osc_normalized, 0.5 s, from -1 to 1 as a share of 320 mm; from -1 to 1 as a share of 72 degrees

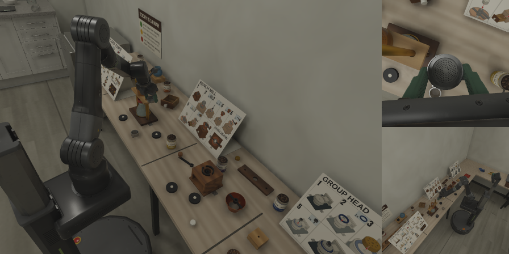R 547 254 227, 33 10 -94, 29 -96 1, 56. Base. Camera -97 -709 982, 55 54 -64, 74 -67 7

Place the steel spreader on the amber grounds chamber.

[-0.201, 0.262, 0.154, -0.001, -0.002, 0.036, 0.16, 0.000, 0.000, 0.000]
